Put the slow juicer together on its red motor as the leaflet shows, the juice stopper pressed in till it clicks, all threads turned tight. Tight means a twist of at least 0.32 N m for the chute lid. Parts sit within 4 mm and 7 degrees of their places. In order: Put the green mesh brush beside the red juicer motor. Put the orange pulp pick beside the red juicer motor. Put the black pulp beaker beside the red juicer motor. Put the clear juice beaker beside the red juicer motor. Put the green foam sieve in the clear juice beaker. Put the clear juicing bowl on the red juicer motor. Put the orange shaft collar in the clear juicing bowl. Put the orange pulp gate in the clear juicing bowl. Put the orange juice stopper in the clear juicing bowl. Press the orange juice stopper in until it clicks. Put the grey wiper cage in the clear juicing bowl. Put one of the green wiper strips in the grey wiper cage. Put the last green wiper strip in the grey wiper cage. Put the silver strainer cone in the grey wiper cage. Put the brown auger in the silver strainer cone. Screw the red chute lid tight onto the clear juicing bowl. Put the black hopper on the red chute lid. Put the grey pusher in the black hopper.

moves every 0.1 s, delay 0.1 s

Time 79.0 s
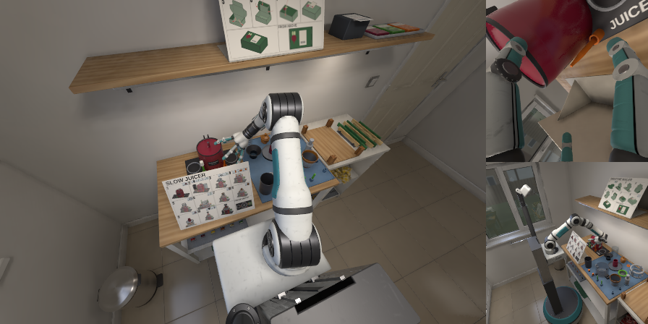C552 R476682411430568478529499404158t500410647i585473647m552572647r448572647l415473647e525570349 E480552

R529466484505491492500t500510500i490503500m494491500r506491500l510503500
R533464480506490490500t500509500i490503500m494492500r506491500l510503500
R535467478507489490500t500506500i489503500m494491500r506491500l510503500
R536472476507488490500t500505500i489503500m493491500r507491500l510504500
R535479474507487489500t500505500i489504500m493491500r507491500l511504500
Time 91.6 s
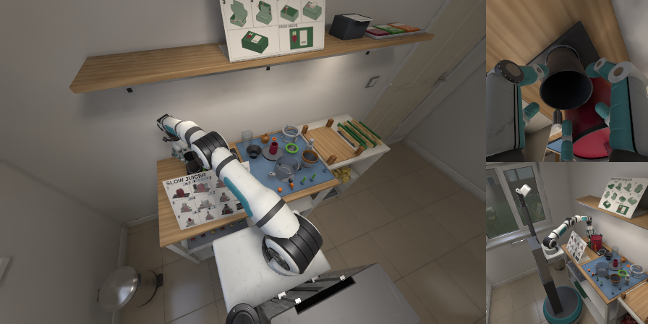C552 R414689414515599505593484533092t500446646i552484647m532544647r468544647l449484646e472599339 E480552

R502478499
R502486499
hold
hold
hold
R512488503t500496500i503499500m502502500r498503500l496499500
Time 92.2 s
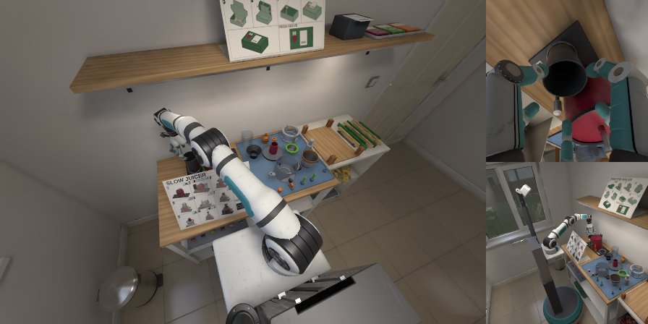C552 R414682414515599505593484533092t500446646i552484647m532544647r468544647l449484646e473595338 E480552

R524478507500499501500t500494500i506498500m503504500r497505500l494498500
R536472513501499502500i505498500m503504500r497504500
R544474517501498503500
R548479522500497503500
R548485527500496503500t500499500
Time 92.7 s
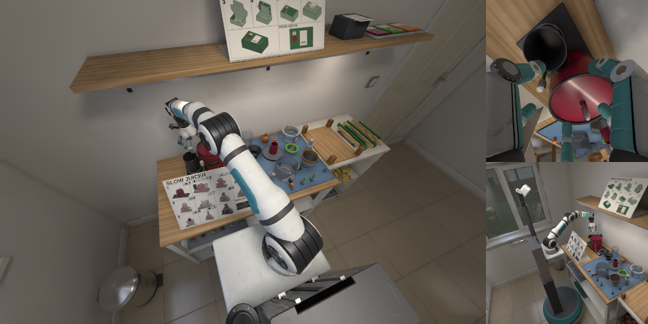C552 R430671420512599507593487535102t500441646i556482647m535548647r465548647l444482646e481581338 E480552

R546491531501496503500
R546495532501495503500
R547500531501494503500
R547504531502494503500
R547508530502493503500
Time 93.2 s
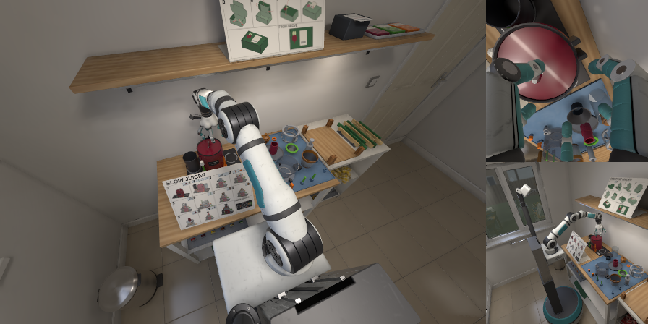C552 R455669437505599509590492544103t500440646i556482647m535548647r465548647l443482646e495576344 E480552

R547511528502492503500
R548513527502492503500
R548514525502492502500
R549514524503492502500
R548515524503492502500
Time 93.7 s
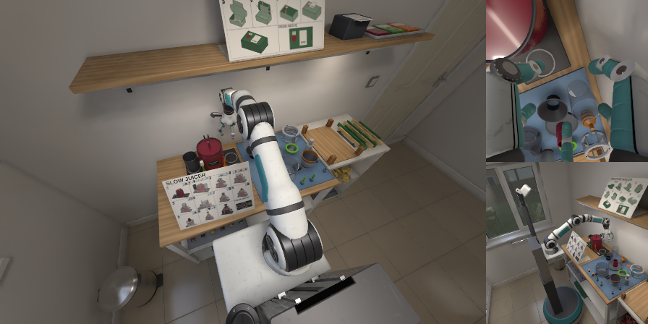C552 R480676453499599512582494556103t500440646i557482646m535548647r465548647l443482646e507580351 E480552

R548516525502491502500
R546518523502491502500
R539519520502493502500
R529517514502495501500
R515511507
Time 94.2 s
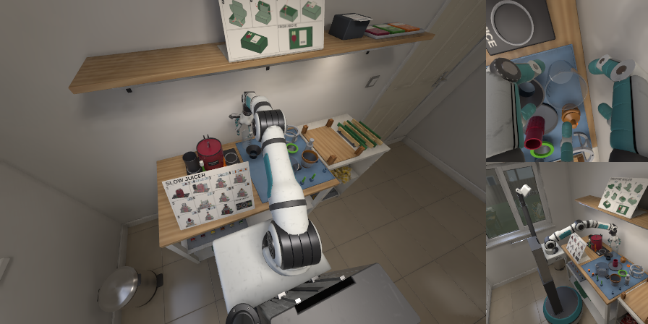C552 R502686465493599515573495568103t500440646i557482647m535548647r465548647l443482646e519591359 E480552

hold
hold
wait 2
R501499499
hold
R500499499
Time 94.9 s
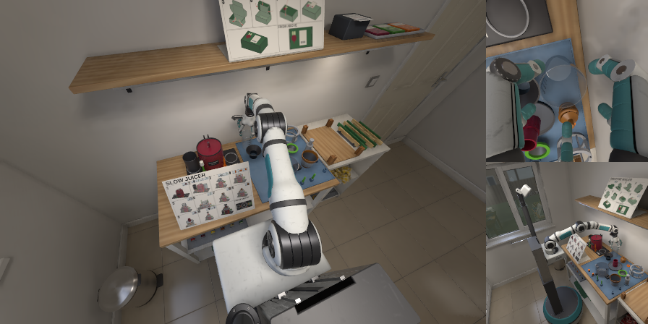C552 R505688466493599516572495569103t500440646i557482646m535548647r465548647l443482646e521594360 E480552

hold
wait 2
R500510498
R500521498
R500525498
R500520499
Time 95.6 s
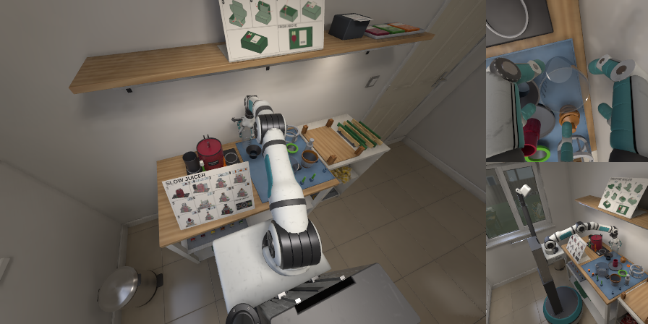C552 R505693466493599515573495569103t500440646i557482646m535548647r465548647l443482646e520597361 E480552

R501511499
hold
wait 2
Rt500502500i498501500m499499500r501499500l502500500
Rt500505500i495502500m497496500r503496500l505502500
Rt500509500i492503500m495493500r505493500l508503500
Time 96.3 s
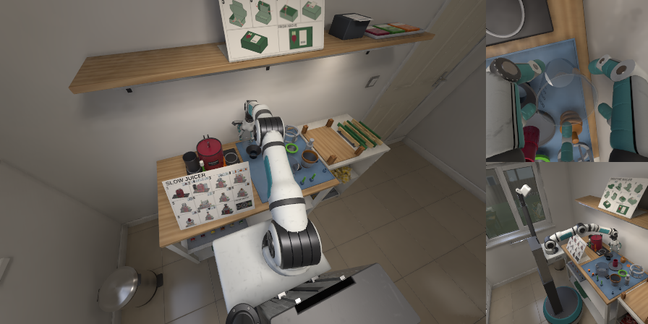C552 R505699466493599516573494569103t500440646i556482647m535548647r465548647l443482646e520600362 E480552

Rt500511500i490503500m493491500r507491500l510503500
Rt500504500i493502500m496495500r504495500l506502500
Rt500516496i477507494m486481494r514480494l523507494
Rt500502500i500499500m500499500r501499500l501500500
Rt500506499i490503498m494492498r506492498l509503498
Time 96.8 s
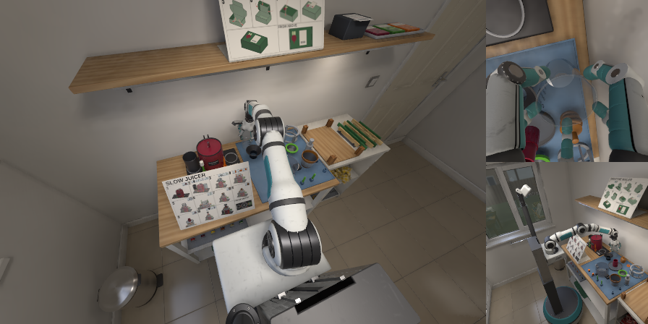C552 R505699466493599516573495569081t500451646i546485646m528539646r472539646l454485646e520600362 E480552

Rt500520495i473510491m483477491r517477491l528509491
Rt500532488i457515480m474464480r526464480l542514480
R500497498t500530489i459514481m475466481r525465481l541513481
R499490498501498501500t500525492i465512486m479470486r521470486l535511486
R496481497502496501500t500521493i471511489m482475489r518474489l530510489
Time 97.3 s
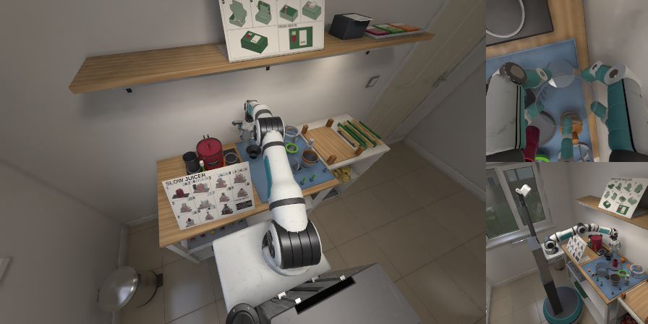C552 R505698466493599515573495569077t500453646i544485646m527538646r473538646l455485646e520600361 E480552

R492480493503492500500t500518495i475509492m484478492r516478492l526508492
R486485489504487500500t500515496i478509493m486481493r514480493l523507493
R484490487503483500500t500514497i480508494m487482494r513482494l522507494
R485493487502482500500t500513497i481508495m488483495l520507495
R488495487501482499500r512483495
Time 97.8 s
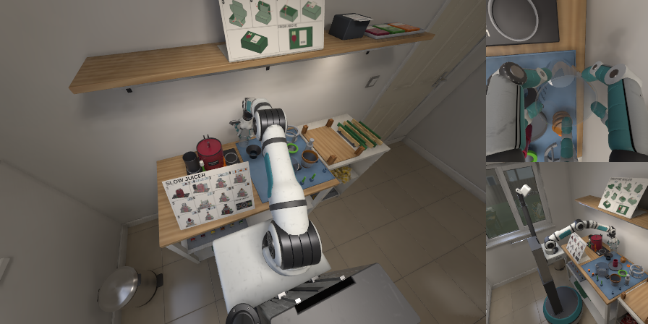C552 R499691463489598519558491581078t500453646i545485646m527538646r472538646l454485646e519589358 E480552

R489496487501482498500t500513497i482507495m489484495r512484495l519507495
R490496487500482498500
R490497486499483498500t500512497i483507495
R491498486499483498500m489485495
R491498487499482498500
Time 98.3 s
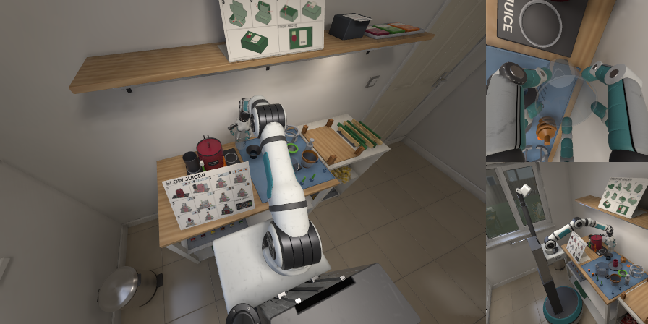C552 R492690456486598515528489595079t500453646i545485646m527538646r472538646l454485646e517584355 E480552

R492498487499482499500
R492499486498482499500
R492499486498482499500
R492499487499482499500
R492499486499482499500
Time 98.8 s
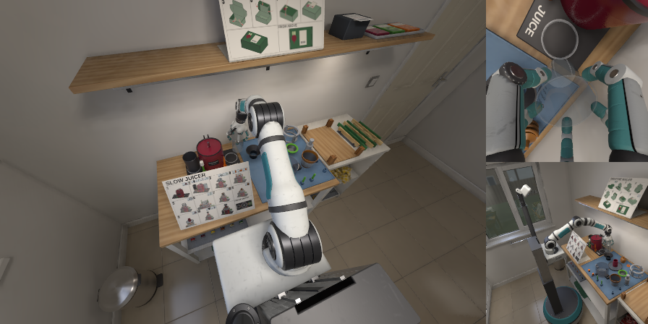C552 R487689449485599508493491599079t500453646i545485646m527538646r472538646l454485646e515582354 E480552

R492499486499482500500
R492499486499483500500
R492499486498483500500
R490500486498482500500
R489502487499482501500
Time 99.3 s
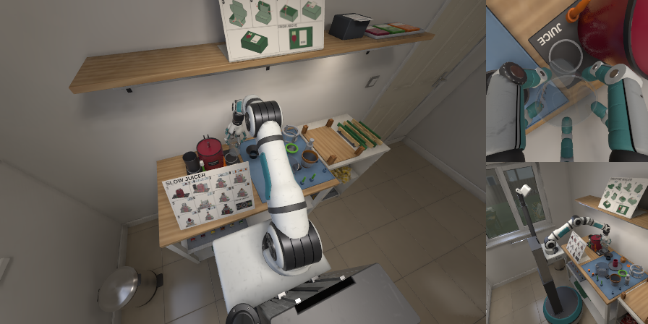C552 R482690441484599500461493592079t500453646i545485646m527538646r472538646l454485646e513580353 E480552

R491505488499485501500
R493507490499489500500
R496505494499494500500
hold
hold
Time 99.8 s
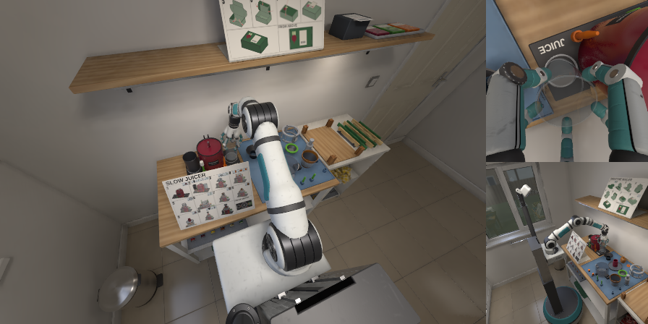C552 R477693436484599494440495580079t500453646i545485646m527538646r472538646l454485646e510581353 E480552

hold
Ri483508495
R500499499
R498501498501500499500
R496503497501500498500
R497504497
